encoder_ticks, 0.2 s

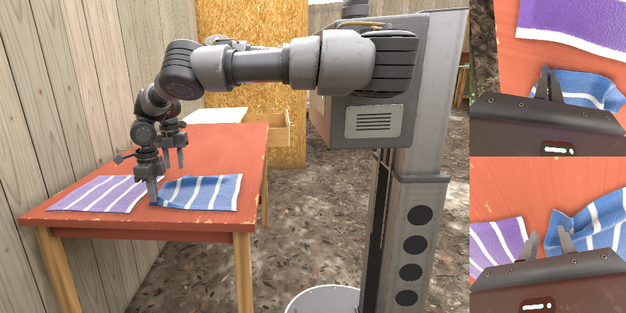R joints 101 7 -125 72 -61 20 68, 614 -138 862, 1 0 -100, -100 3 -1, 38. L joints 94 -8 -127 53 -60 25 -25, 625 46 824, 0 0 -100, -2 -100 0, 4. Torso joints 701. Base. Camera 264 809 1207, 12 -94 -32, -99 -11 -6
3195,2133,625,2870,1359,2270,2823,38,3117,1962,600,2651,1362,2331,1761,4,701,0,0,2048

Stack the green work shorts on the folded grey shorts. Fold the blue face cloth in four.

3195,2138,625,2874,1358,2269,2822,38,3118,1965,601,2654,1362,2329,1762,1,701,0,0,2048
